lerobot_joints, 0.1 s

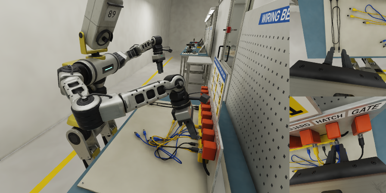R joints 81 43 -73 90 66 -83 44, 581 -227 172, 42 0 -91, 0 -100 0, 13. L joints 147 86 -121 126 -76 99 -151, 330 340 262, 19 -4 -98, -21 -98 0, 24. Torso joints 443. Base. Camera 553 -764 530, -27 88 -38, 95 30 0
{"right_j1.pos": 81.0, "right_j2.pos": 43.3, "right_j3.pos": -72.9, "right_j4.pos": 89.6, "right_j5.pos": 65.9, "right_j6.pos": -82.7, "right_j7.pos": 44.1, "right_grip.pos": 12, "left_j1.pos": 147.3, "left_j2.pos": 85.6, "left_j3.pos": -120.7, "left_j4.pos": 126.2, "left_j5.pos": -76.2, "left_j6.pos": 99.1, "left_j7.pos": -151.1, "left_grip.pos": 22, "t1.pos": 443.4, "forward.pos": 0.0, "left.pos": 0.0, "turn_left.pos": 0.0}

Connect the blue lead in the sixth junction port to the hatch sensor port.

{"right_j1.pos": 81.1, "right_j2.pos": 41.8, "right_j3.pos": -72.9, "right_j4.pos": 86.4, "right_j5.pos": 65.5, "right_j6.pos": -81.7, "right_j7.pos": 42.5, "right_grip.pos": 0, "left_j1.pos": 147.1, "left_j2.pos": 85.4, "left_j3.pos": -120.9, "left_j4.pos": 125.9, "left_j5.pos": -76.2, "left_j6.pos": 98.9, "left_j7.pos": -151.2, "left_grip.pos": 22, "t1.pos": 443.4, "forward.pos": -0.2, "left.pos": 0.0, "turn_left.pos": 0.0}
